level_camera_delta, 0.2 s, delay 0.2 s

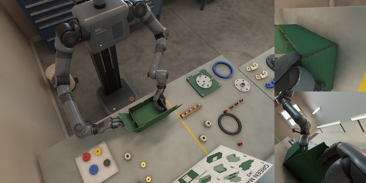R -103 960 280, 75 66 8, 60 -73 34, 49, tips 17 15 124, 27 80 125, 6 80 125, -16 80 121. L 200 990 414, 56 55 -62, 83 -31 46, 4, tips 17 -39 121, 25 -62 124, 6 -58 122, -14 -60 121. Base. Camera 1892, 1 88 47, 100 -2 0

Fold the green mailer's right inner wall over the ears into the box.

R502500499501499500504t500498500i501501500m500503500r500501500 L500505499501501500496t503474487i499516494m500504498r500499500 B500500500
